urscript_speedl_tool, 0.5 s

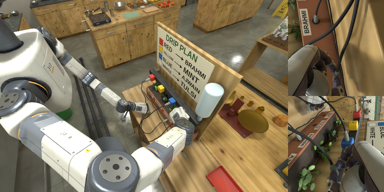R 168 642 363, 55 77 32, -50 -1 87, 2, tips 22 35 107, 18 59 108, 7 45 63, -10 43 55, -22 42 51. L -25 853 589, 35 64 68, -89 0 46, 3, tips 18 -33 107, 18 -57 109, 7 -45 63, -10 -41 57, -22 -41 51. Base. Camera 885, -4 77 64, 100 5 0

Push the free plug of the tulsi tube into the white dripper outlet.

speedl(in_tool([0.000, 0.000, 0.000, 0.00, 0.00, 0.00]), a=5) # right
rq_move(255) # right
set_thumb([0.000, 0.000, 0.000]) # right
set_index([0.000, 0.000, 0.000]) # right
set_middle([0.000, 0.000, 0.000]) # right
set_ring([0.000, 0.000, 0.000]) # right
set_little([0.000, 0.000, 0.000]) # right
speedl(in_tool([-0.002, -0.058, -0.021, 0.51, 0.00, 0.43]), a=5) # left
rq_move(254) # left
set_thumb([0.000, 0.000, 0.000]) # left
set_index([0.000, 0.000, 0.000]) # left
set_middle([0.000, 0.000, 0.000]) # left
set_ring([-0.001, -0.005, -0.003]) # left
set_little([-0.001, -0.003, -0.002]) # left
set_base([0.000, 0.000, 0.000])
